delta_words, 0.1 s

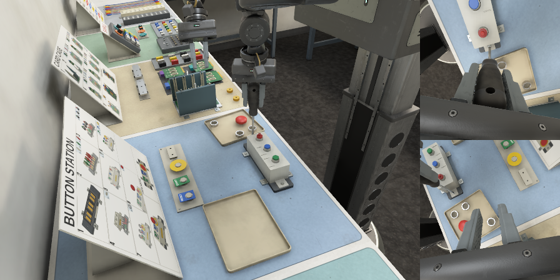R -58 380 842, 3 83 -55, -100 0 -6, 24. L 88 453 729, 0 100 0, -98 0 19, 33. Base. Camera 617, -5 62 78, 100 8 0

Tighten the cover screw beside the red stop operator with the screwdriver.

R right 0 L down 3 ccw 12 close 32 B500500500
